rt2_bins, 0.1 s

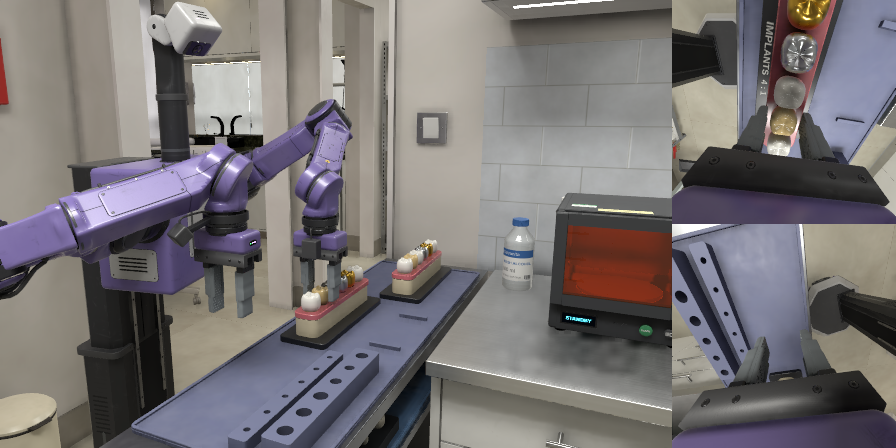R 320 -301 137, 0 0 -100, -98 18 0, 45. L 394 -63 87, 0 0 -100, 98 -19 0, 45. Base. Camera 716 -1052 445, -28 94 -21, 96 28 -1

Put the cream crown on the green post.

0 128 128 128 128 128 128 133 128 128 131 128 128 128 120 128 128 128
